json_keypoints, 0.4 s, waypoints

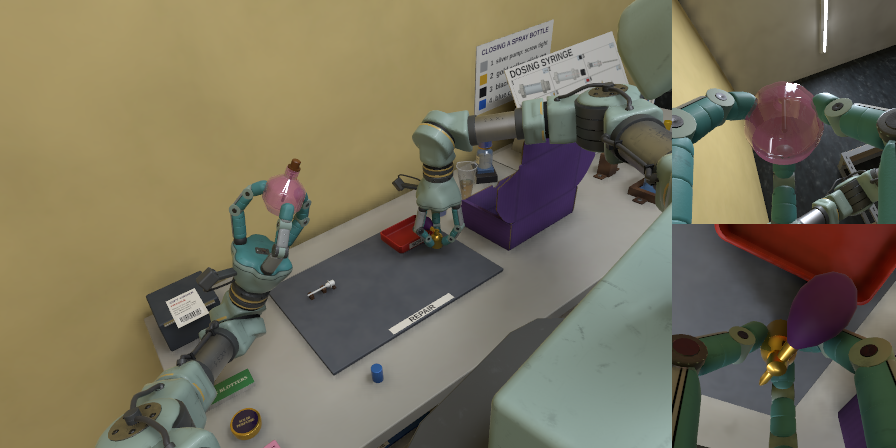R 548 -365 49, -1 3 -100, -24 -97 -2, 18, tips 0 -21 147, 13 7 146, -13 6 146. L 504 11 353, -27 -40 87, -89 44 -7, 43, tips 0 29 146, 26 -15 146, -25 -15 146. Base. Camera 20 278 668, 67 -48 -56, -65 -75 -14
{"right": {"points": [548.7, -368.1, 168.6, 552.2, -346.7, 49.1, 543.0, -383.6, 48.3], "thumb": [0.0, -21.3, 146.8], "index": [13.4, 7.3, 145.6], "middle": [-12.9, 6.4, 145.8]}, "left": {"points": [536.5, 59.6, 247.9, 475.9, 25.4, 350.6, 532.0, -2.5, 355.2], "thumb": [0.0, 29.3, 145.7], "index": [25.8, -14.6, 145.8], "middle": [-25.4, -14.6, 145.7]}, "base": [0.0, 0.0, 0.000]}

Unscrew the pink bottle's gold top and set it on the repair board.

{"right": {"points": [549.8, -370.6, 149.5, 549.1, -354.8, 30.0, 546.6, -377.8, 29.2], "thumb": [1.0, 0.7, 134.8], "index": [-0.7, -10.7, 133.6], "middle": [-1.1, -3.0, 138.8]}, "left": {"points": [536.3, 59.4, 248.3, 482.4, 22.0, 351.6, 525.1, 0.7, 355.1], "thumb": [0.0, 7.0, 135.6], "index": [-1.9, 0.8, 131.7], "middle": [1.9, 2.1, 130.7]}}
